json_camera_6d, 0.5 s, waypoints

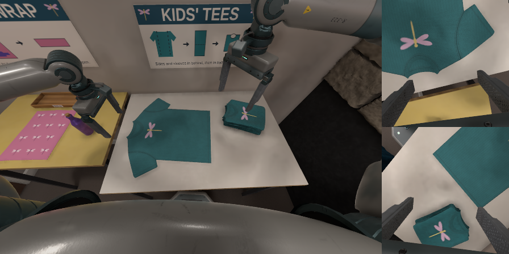R 162 -111 470, 0 56 83, -60 -66 44, 123. L -343 -20 565, 0 56 83, -7 83 -55, 123. Base. Head 3 56. Camera 666, 0 -56 -83
{"right": {"position": [0.162, -0.111, 0.470], "rotation": [-0.798, 0.500, -0.336, -0.602, -0.664, 0.443], "gripper": 0.123}, "left": {"position": [-0.343, -0.020, 0.565], "rotation": [0.998, 0.054, -0.040, -0.068, 0.830, -0.554], "gripper": 0.123}, "base": [0.000, 0.000, 0.000], "head": [0.052, 0.977]}

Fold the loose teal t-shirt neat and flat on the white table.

{"right": {"position": [0.145, -0.053, 0.531], "rotation": [-0.900, 0.362, -0.241, -0.435, -0.747, 0.503], "gripper": 0.101}, "left": {"position": [-0.344, 0.007, 0.605], "rotation": [0.998, 0.051, -0.040, -0.064, 0.828, -0.557], "gripper": 0.101}, "base": [0.000, 0.000, 0.000], "head": [0.053, 0.977]}
